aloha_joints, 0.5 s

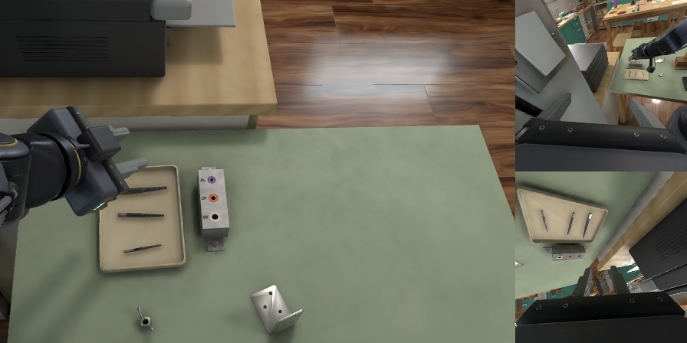R joints 25 -5 8 136 72 -28 131, 396 -399 144, 60 -44 -66, 75 59 29, 34. L joints -36 -13 -5 119 18 33 118, 362 20 342, 48 -72 -51, -88 -38 -29, 110. Torso joints 437. Camera 5 -479 765, 51 -12 -85, 1 -99 14
[-0.630, -0.227, -0.089, 2.075, 0.311, 0.567, 2.052, 1.00, 0.428, -0.079, 0.142, 2.369, 1.252, -0.482, 2.288, 0.31, 0.437]

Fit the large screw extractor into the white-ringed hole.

[-0.630, -0.229, -0.090, 2.074, 0.311, 0.571, 2.051, 1.00, 0.328, 0.312, 0.226, 2.080, 1.835, -0.944, 2.119, 0.31, 0.437]
